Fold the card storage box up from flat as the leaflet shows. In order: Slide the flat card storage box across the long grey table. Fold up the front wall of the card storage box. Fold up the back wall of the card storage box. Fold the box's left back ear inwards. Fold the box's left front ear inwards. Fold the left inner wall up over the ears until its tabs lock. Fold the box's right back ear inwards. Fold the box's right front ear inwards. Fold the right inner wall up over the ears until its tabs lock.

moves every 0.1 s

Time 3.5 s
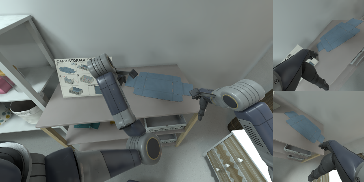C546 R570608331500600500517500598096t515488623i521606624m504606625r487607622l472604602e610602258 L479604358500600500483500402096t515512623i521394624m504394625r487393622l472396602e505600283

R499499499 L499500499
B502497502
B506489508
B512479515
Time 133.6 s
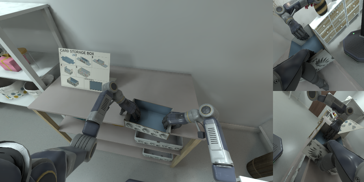C546 R547658330486599504404485523007t515537622i521560623m504559623r488560620l473562609e576629253 L488661351499600502407498536096t515512623i521395625m504394625r487393621l472396602e445624292

Rt504527488i499485495m501493498r500498500l500498500
Rl500498500 Lm498501502
Rm500494498r500498500l500498500
Rt504527488i500486495m500493497r500498500l500498500
R498498501500500500500l500498500 Lm498500502
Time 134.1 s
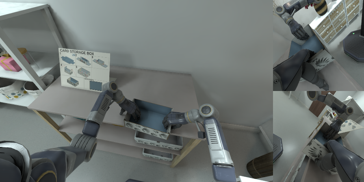C546 R547658330486599504404485523004t515539623i520558624m504557623r488557621l473559609e576629253 L488661351499600502407498536096t515512623i521395625m504394625r487393621l472396602e445624292

Rr500498500
R498497501t504527487
hold
Rr500497499
Lm498500502
R497498501500500500500
hold
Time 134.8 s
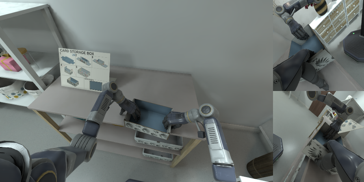C546 R547658330486599503404486523004t515538623i521557624m504557623r487556621l472558609e576629253 L488661351499600502407498536096t515512623i521395625m504394625r487393621l472396602e445624292

hold
R499502500502500506500t504525488i500488495m500494497
R500506500503500511500t503521491i500490496m500496498
R500510500503500513500t503518493i500492497 Lm498499502
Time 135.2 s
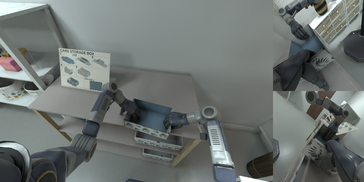C546 R547658331476597506406475522004t515538623i522558624m504557623r487556621l472558609e575630252 L488661351499600502406498535096t515512623i521395625m504394625r487393621l472396602e445624292

R500514500503500513500t502516494i499493498m500497499r501498500l500499500
R499516500501500508500m500498500r501499500
R499519500i499494498
R499521500t501517494r500499500l501497499
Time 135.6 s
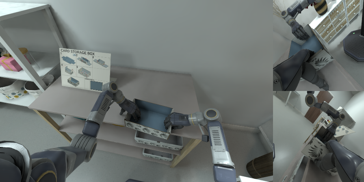C546 R548659332470595509407469521005t516536623i521557624m504556624r488555621l472560610e576630253 L488661351499600503406498535096t515512623i521395625m503393625r487393621l472396602e446624293

R499523500t501516495
R499525500i500495499r500499500 Lm501501501
R499526500m500499500l501499500
Rt501515495
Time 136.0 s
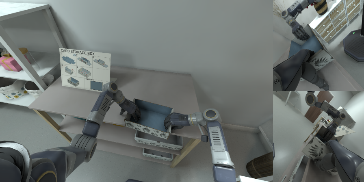C546 R548660332471595510407469521006t516536623i521558624m504556624r488555621l472560609e576630253 L488661352499600503406498535096t515512623i521395625m503392625r487393621l472396602e446624293

Lm502502502
R500524499
hold
R500523499 L502510499
R499519499497501504500 L507497497m502503503
R499514499497501502500 L511481495
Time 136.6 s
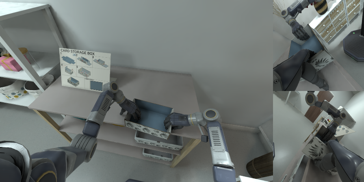C546 R548660332472595509407470521005t517536623i521557624m504556624r488555621l472560609e576630252 L489660351497600502406496535096t515512623i521395625m503395626r487393621l472396602e446624293

R499508499497500501500 L509461496m502501501
R497501500498500500500t500513496m500499499 L503448500500499502500m501500499
R498499506499500499500i499493497r500498499 L491451508500491498500m500499498
R500499513499500498500m500497498 L481459516499483494500m499498498
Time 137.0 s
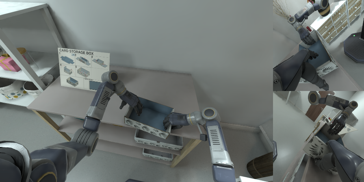C546 R547660331474596507406474522005t517539623i521559625m504558625r488556622l473558609e575630252 L489640350495600502405495529096t515512623i521395625m505395626r487393621l472396602e445620296

R502499518499501498500l500499500 L475467523498477490500
R503499519499501497500 L474473525498475489500
R503500518499500497500 L483484515499484493500
R503500518500500497500 L494495504500494498500
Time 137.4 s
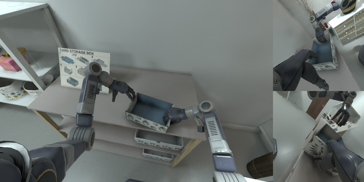C546 R549660340479598504405479523004t517539623i520559625m504558624r488556621l473557609e579625260 L480629359509600500400509498096t515512623i521395625m504394625r487393621l472396602e443619298

R504499518500500497500e509488519
R503499516500500497500t499511496
R502499510
hold
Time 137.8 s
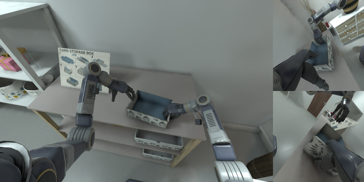C546 R550660347483598504404483523004t517539623i520559625m504558624r488556621l473557609e581621266 L480629359509600500400509497096t515512623i521395625m504394625r487393621l472396602e443619298

hold
hold
hold
hold
R499500498 L500500498
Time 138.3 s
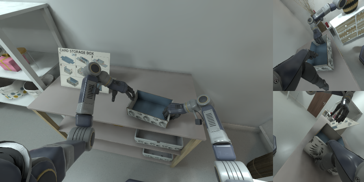C546 R550660347483598504404482523004t517539623i520559625m504558624r488556621l473557609e581621266 L480629359509600500400509497096t515512623i521395625m504394625r487393621l472396602e443619298

L499500497
R500500498
R500500498
hold
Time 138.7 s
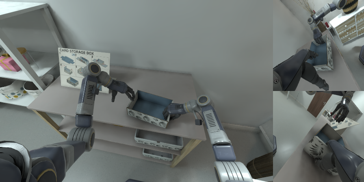C546 R550660346483598504404482523004t517539623i520559625m504558624r488556621l473557609e581622266 L480629359509600500400509497096t515512623i521395625m504394625r487393621l472396602e443619297

hold
R500499499t499506498i500495498m500498499r500499500 L495497493500495499500
R500497499t500501500i500499500m500499500r500499500 L490494488501491498500
R499493499499500497500t500499500i500501500m500501500r500501500l500501500 L488493486501489498500
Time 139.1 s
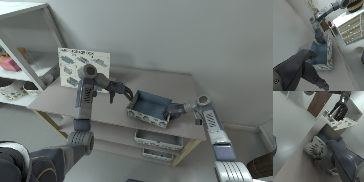C546 R550659346483599504404483523006t517538623i520560625m504558625r488556622l473557609e581622266 L477627356511599502401511488096t515512623i521395625m504394625r487393621l472396602e442621294

R499488499499500495500t500498500i500502500m500503500r500503500l500503500 L488493485500489498500
R499469499499500494500t500497500i500504500m500504500r500504500l500505500 L488493486500489498500
R500451498499501495500t499492500i500507500m500507500r500509500l500508500 L488493487501489498500
R501450490500507497500t499483501i500515500m500514500r500516500l500514501 L488493486501489498500
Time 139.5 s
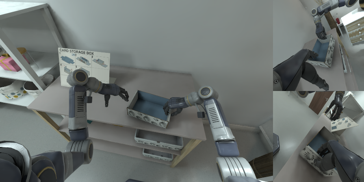C546 R550644346492600503404491525017t516533623i520566625m504564625r488563621l473564609e583619269 L472624350513599505405514471096t515512623i521395625m504394625r487393621l472396602e442626287

R504459480500515499500t499480501i500515500m500515500l499517500 L489493485500489498500
R506469469501523502500t499485501m500513501r500511500l500515500 L489493485500489498500
R508476462502529503500r500508500l500509499 L489494487500490498500
R508478459502531504500i501501500 L493496492500494499500
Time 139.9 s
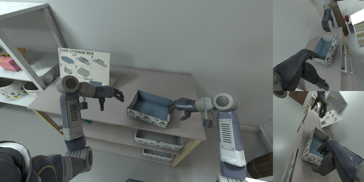C546 R553631332491599509420488559049t515515624i520579625m504579625r488578622l473581609e580626256 L467621345515599507411517457096t515512623i521395625m504394625r487393621l472396602e442629281

R507478459502531504500
R507479459502532503500t500499500 L500500499500500500500
R507480462501530503500
R504487476500518502500
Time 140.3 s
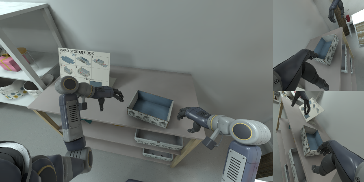C546 R556622316491598516455482587050t515514624i521579625m504579626r488579622l473582609e566634239 L467621345515599507412517456096t515512623i521395625m504394625r487393621l472396602e442629280

hold
hold
hold
R500500499
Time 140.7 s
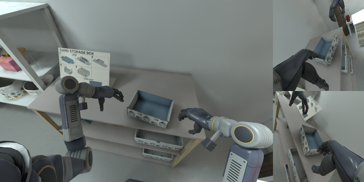C546 R556621315491598515456482588050t515514624i521579625m504579626r488579622l473582609e564634238 L467621345515599507412517456096t515512623i521395625m504394625r487393621l472396602e442629280

hold
hold
L500499499
L500499499
R500499499
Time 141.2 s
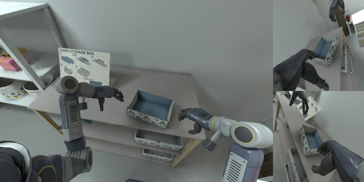C546 R556621315492598515456482588050t515514624i521579625m504579626r488579622l473582609e564634238 L467621345515599507412517456096t515512623i521395625m504394625r487393621l472396602e442629280

hold
hold
hold
hold
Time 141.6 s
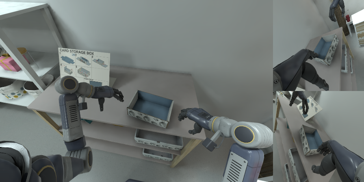C546 R556621315492598515456482588050t515514624i521579625m504579626r488579622l473582609e564634239 L467621345515599507412517456096t515512623i521395625m504394625r487393621l472396602e442629280

hold
hold
hold
hold
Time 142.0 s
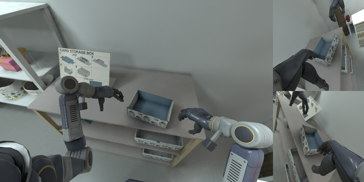C546 R556621315492598515456482588050t515514624i521579625m504579626r488579622l473582609e564634239 L467621345515599507412517456096t515512623i521395625m504394625r487393621l472396602e442629280

done
